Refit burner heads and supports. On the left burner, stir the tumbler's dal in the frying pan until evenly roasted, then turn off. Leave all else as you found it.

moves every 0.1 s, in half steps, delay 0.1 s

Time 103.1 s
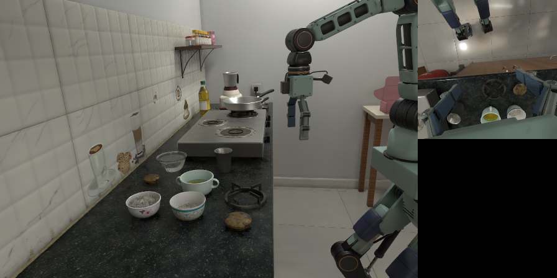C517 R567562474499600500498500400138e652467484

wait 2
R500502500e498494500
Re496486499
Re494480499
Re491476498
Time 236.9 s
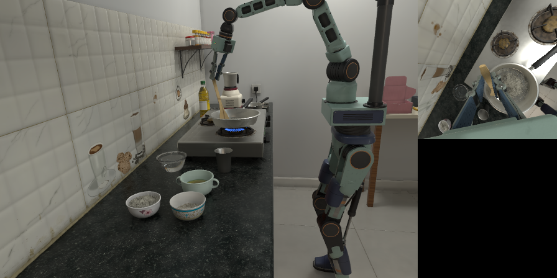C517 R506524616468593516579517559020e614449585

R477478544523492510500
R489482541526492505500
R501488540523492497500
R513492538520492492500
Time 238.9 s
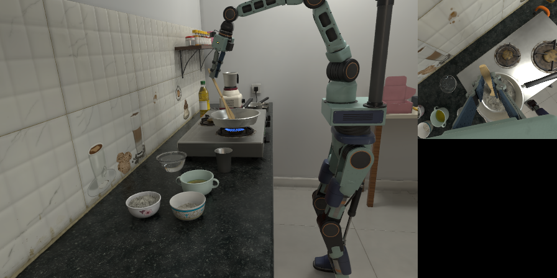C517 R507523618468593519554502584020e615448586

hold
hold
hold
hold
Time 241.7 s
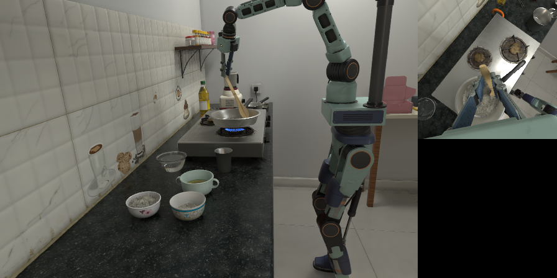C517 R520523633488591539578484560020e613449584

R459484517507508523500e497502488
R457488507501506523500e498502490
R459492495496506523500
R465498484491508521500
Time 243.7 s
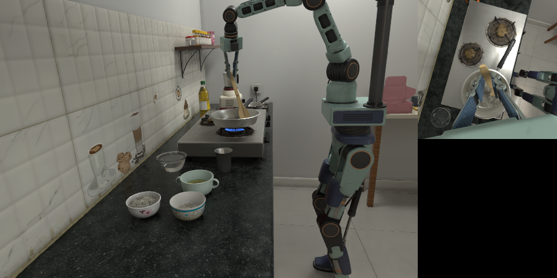C517 R528524629499594533595491530020e613450583

R473484535517510515500
R466490516508508520500
R465496499498508522500
R478504477489508515500
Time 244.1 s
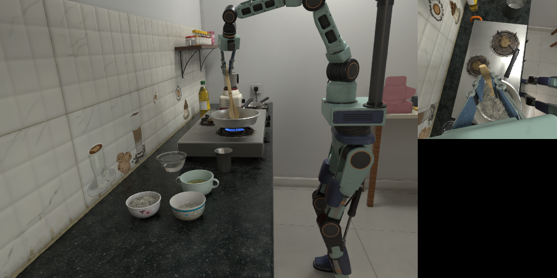C517 R522521635491590542598500522020e613450581

R492512464483508507500
R516510476488510496500e498502494
R534504495497510488500e497502493
R529500501500506489500e498502496
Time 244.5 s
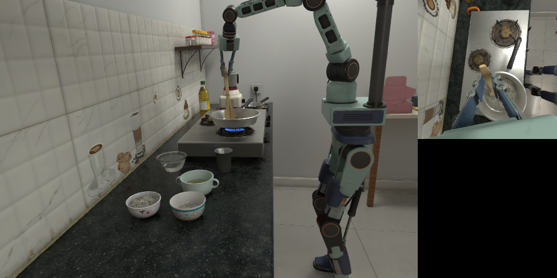C517 R523523630491593535599504515020e613450581

R512500502
hold
hold
hold
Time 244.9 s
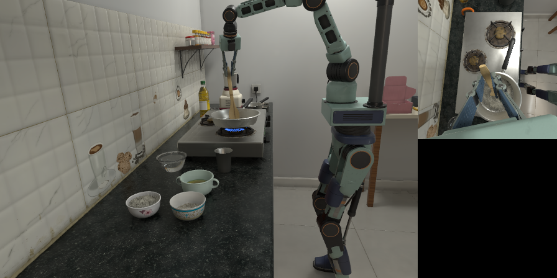C517 R525523630495593535599500513020e613450580

hold
hold
hold
R485500500501504508500
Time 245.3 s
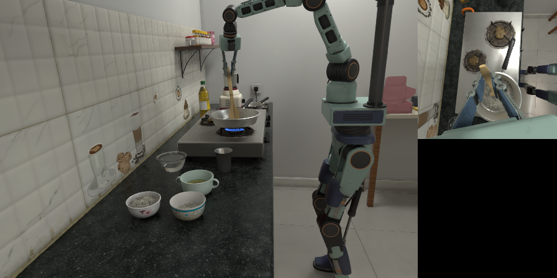C517 R525523630495593535599500513020e613450580

R473498502502508516500
R477492518509510516500
R495488536516510508500
R516486543519510499500
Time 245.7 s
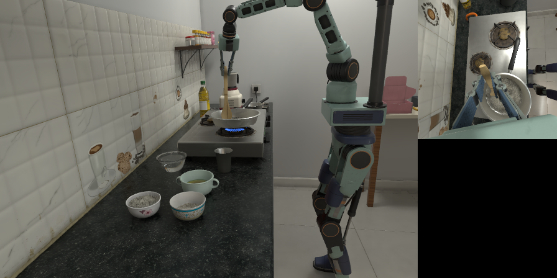C517 R521522632489591540599509508020e613450580

R531488539518510491500
R546492527513510484500
R552496516507512480500
R553500498501512480500
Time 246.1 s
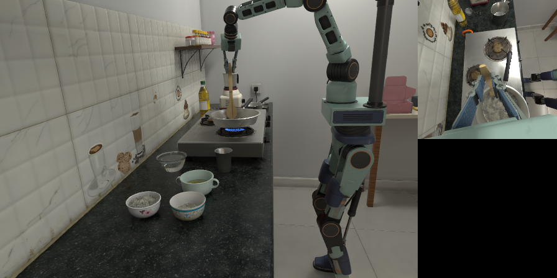C517 R529520640499586550600501501020e613451578

R551504483492512481500
R548510470487510484500e498502496
R541512462483510485500e497502497
R529516454481512490500
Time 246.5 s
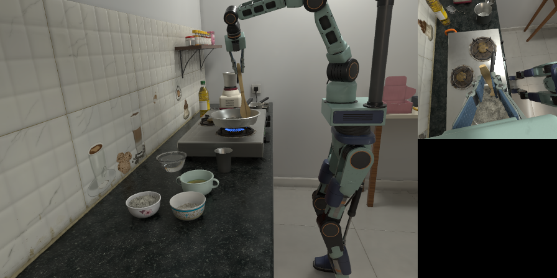C517 R540521635514589544599488493020e613451577

R518518449479512496500
R507518448478512500500
R494518448479512506500
R479518454481512512500
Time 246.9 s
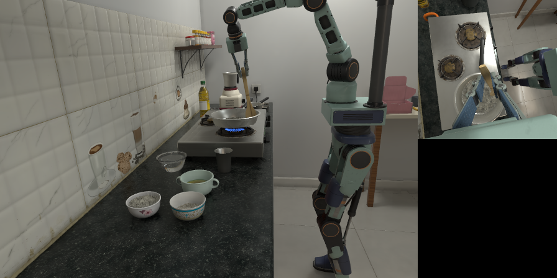C517 R543525624519594529598484487020e613451578

R470516463485512515500
R459512474490512519500
R453510487496510521500
R453504502501510523500
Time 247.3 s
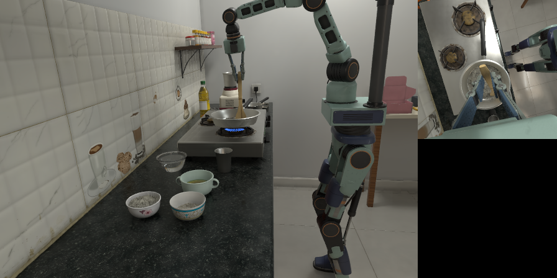C517 R535528617510598519598494479020e612451579

R455498516507512523500e501502491
R463492530513512521500e499504487
R473488539517510515500
R487484548521512509500
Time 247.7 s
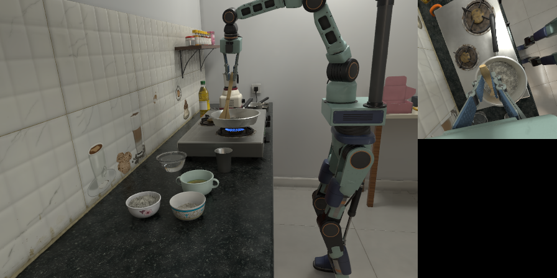C517 R526527621496597525595511471020e612451578

R500480552521512504500
R516480550521510498500
R527480545521510494500
R539482538519512488500
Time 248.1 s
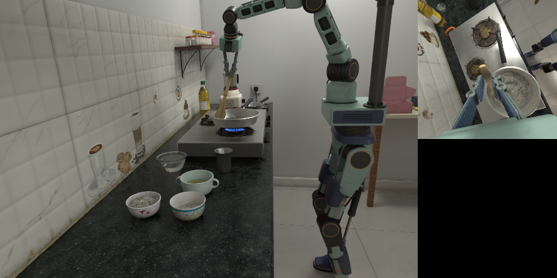C517 R528523632498592539592517466020e612452576

R546484529515512483500
R551486518510512481500e492508486
R555490508505512481500e493508488
R555494492500510478500
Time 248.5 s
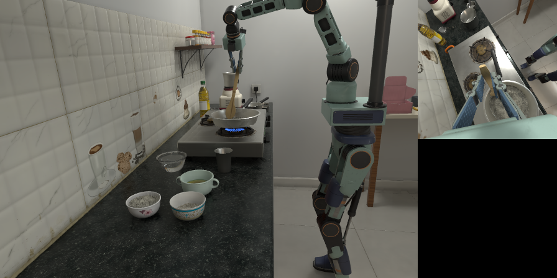C517 R538520638512587547591510459020e611453573

R551498481494510481500
R543502467487512484500
R532506457482512488500
R516510450481512495500
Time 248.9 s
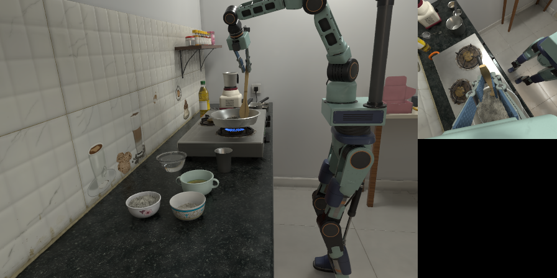C517 R548520633527587540587496452020e611453573

R505514448479512502500
R490516450479510506500
R478518457481510512500
R466518469488512518500e499500498
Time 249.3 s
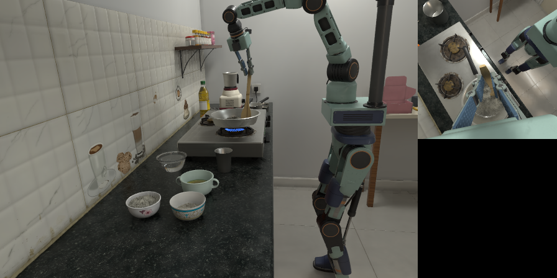C517 R548523622527593525584490446020e611453575

R459514484496512521500e500502494
R460506508506510521500e501502493
R471498529515510515500
R497488540519510505500
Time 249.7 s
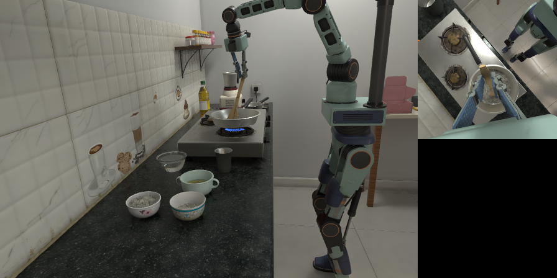C517 R540525620516596523580501439020e611453574

R519482536517510495500
R532486509506508489500
R533496485495508489500
R523500482494506492500
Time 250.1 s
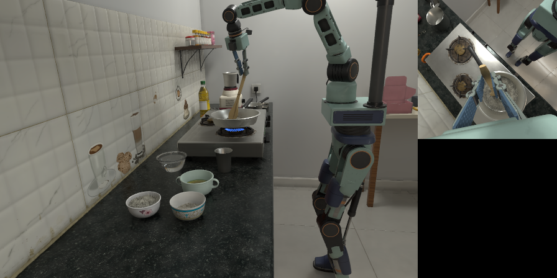C517 R544523625521593529575504434020e611454573

hold
hold
hold
hold
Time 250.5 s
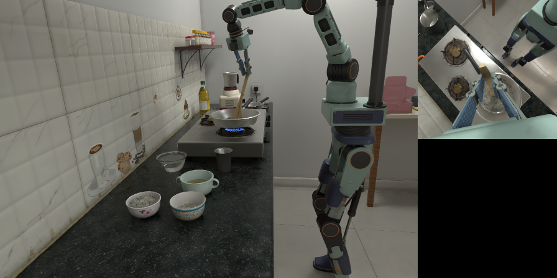C517 R546523623524593527574500433020e611454573

hold
hold
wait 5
R507492517505496496500
R512486534512492493500
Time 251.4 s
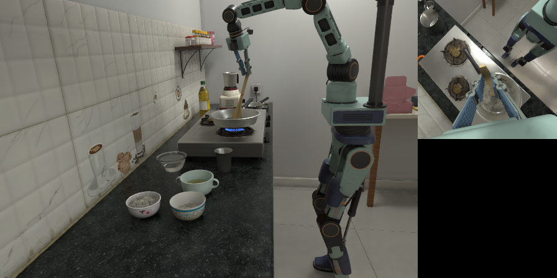C517 R546523624524593527574500433020e611454573

R495490541515490500500
R472498537515490509500e500504489
R453506523509490518500e498504490
R445512508502488521500
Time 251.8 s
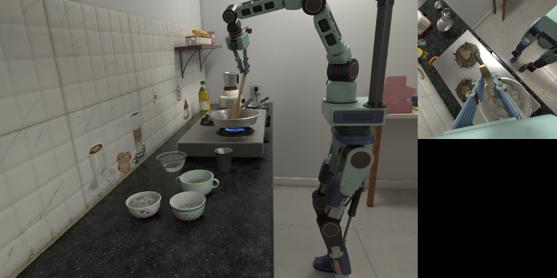C517 R543521632520590538579509439020e611454572

R449516491495488519500
R454518478490490517500
R465518462484490513500
R478518453479488506500
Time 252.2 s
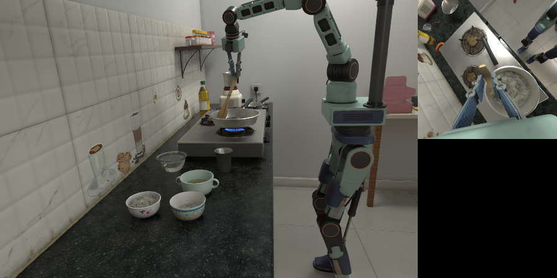C517 R532525629505594535582516444020e611454573

R495516450477488501500
R509512453478488494500
R524508458480488489500
R536504466484488483500
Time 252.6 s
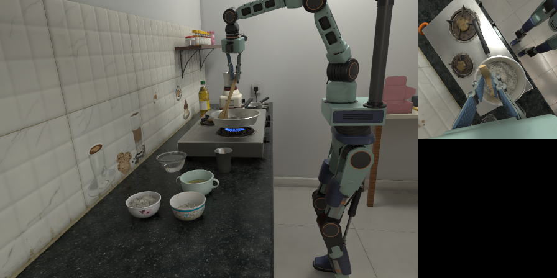C517 R532528618504598520587507450020e612452576

R544498480489490479500e498500501
R548492496495490478500e497502497
R548488511502488478500
R544486523508488477500
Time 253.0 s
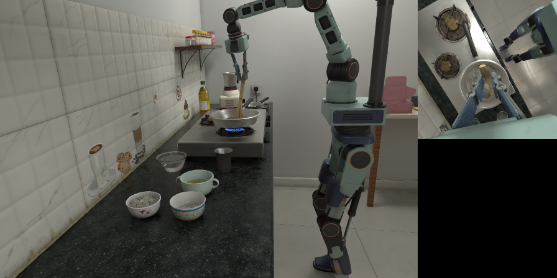C517 R542527615517597515590491458020e613451577

R535482538514488481500
R523480547518488486500
R512480551520490490500
R500482554520490496500
